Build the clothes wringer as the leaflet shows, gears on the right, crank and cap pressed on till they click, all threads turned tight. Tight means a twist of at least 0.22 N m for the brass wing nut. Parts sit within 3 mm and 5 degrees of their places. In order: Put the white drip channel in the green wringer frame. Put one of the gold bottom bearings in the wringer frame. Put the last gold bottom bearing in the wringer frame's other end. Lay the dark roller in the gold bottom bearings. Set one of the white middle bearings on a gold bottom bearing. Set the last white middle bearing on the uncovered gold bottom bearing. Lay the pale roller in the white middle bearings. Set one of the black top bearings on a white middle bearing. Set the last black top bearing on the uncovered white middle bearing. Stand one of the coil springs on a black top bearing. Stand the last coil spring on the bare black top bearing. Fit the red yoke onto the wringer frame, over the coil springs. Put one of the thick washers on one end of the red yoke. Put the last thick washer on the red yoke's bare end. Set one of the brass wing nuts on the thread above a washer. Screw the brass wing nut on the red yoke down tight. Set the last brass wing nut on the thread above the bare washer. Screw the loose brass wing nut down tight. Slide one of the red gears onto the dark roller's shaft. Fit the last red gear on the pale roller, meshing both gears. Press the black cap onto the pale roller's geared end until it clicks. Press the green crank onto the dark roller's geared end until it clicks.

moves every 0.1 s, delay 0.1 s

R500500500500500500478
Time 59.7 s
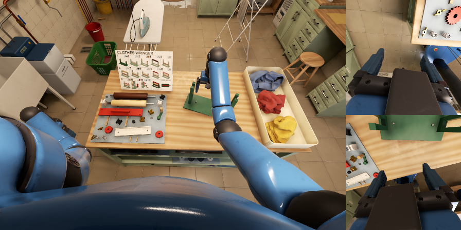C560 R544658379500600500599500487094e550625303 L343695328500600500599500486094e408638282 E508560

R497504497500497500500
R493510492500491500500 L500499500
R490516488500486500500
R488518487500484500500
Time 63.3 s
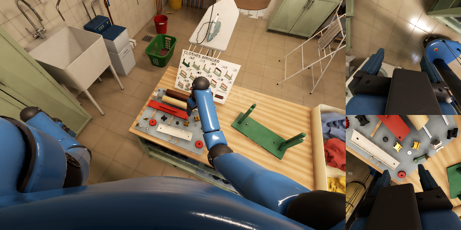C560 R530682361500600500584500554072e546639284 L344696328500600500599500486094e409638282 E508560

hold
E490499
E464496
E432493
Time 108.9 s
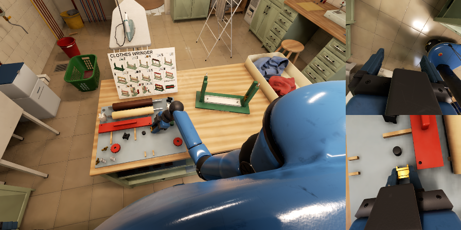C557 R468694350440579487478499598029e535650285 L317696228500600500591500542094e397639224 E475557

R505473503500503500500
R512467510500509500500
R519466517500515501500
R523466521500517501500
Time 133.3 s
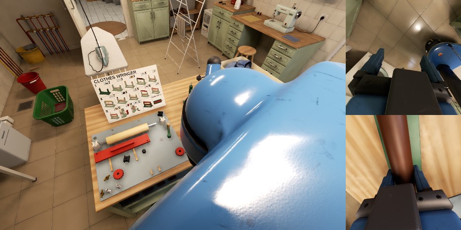C551 R565668434517599502513500401050e537615355 L344698135500600500557500582094e415640171 E445551

R499513499
R499508499
R499505499
R500501500
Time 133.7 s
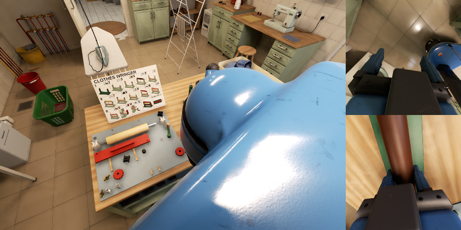C551 R565677434517599502513500401050e537615355 L344698134500600500557500582094e415640171 E445551

hold
hold
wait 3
R500496499
hold
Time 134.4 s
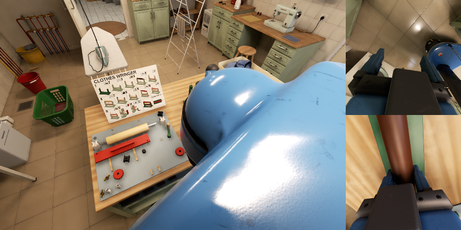C551 R565678434517599502513500401050e537615355 L344698135500600500557500582094e415640171 E445551

R500496499
hold
hold
R500505499
R500512499
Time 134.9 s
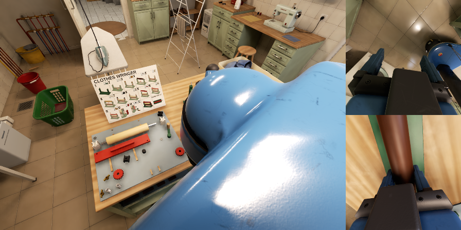C551 R565678434517599502513500401050e537615355 L344698135500600500557500582094e415640171 E445551

R500511499
R500505500
R499503499
R499502498500499500500
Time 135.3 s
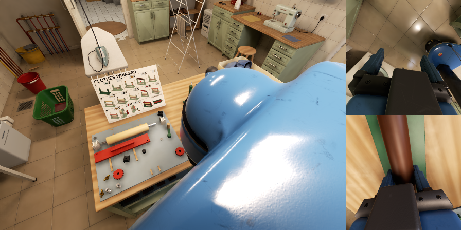C551 R566682435517598502512500401050e537614356 L344698135500600500557500582094e415640171 E445551

hold
hold
R500501498500499501510
hold
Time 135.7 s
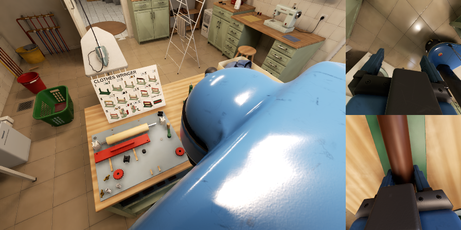C551 R566683435518598503512501401050e537615355 L344698134500600500557500582094e415640171 E445551

R500501498499499501500
hold
hold
hold
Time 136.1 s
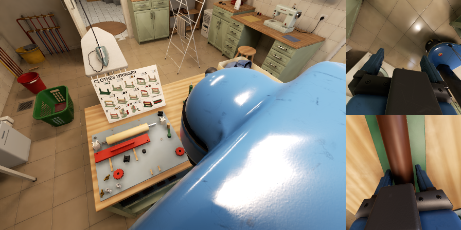C551 R566683435517598503513500401060e537614356 L344698135500600500557500582094e415640171 E445551

hold
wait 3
R500501501
hold
hold
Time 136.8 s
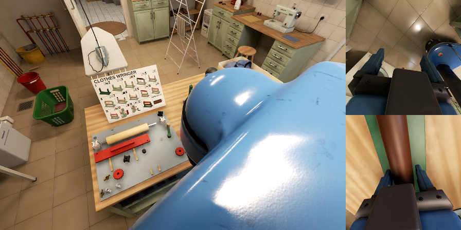C551 R566684435517599502513500401060e537614356 L344698135500600500557500582094e415640171 E445551

hold
R500484499
R499469498
R498468493502496499500
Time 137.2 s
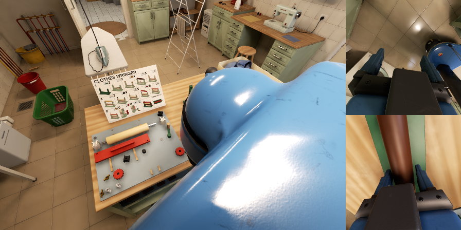C551 R566681435517599502513500401060e537615356 L344698135500600500557500582094e415640171 E445551

R496473487504490498500
R494480480505486498500
R492485476505484497500
R492488474505484497500
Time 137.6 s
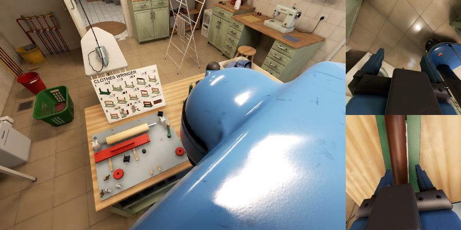C551 R564669429518598511526506404060e535626347 L344698135500600500557500582094e415640171 E445551

R492488474506483497500
R491488474506483496500
R490488475506483496500
R488489477506482497500
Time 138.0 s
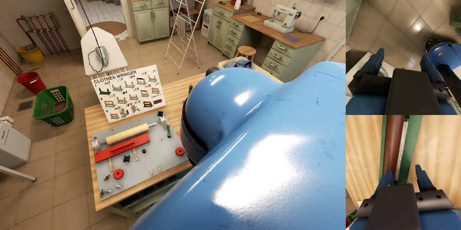C551 R560663418519595525550512414060e532639332 L344698135500600500557500582094e415640171 E445551

R486490477505482498500
R483491478504483498500
R481493480504483497500
R478494482504482497500
